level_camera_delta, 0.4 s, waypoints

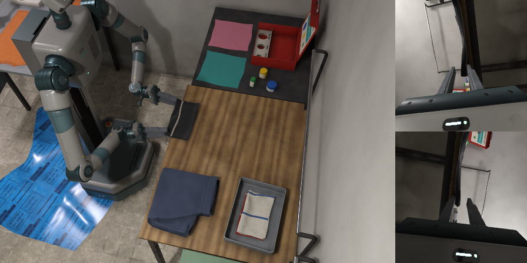R -204 1618 1047, 100 -7 -2, -7 -100 1, 36. L -159 1619 1251, 91 -7 -42, 7 100 -1, 36. Base. Camera 2436, -2 84 54, 100 2 0

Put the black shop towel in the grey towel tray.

R508500499500500502497 L509501499500500502500 B500500500
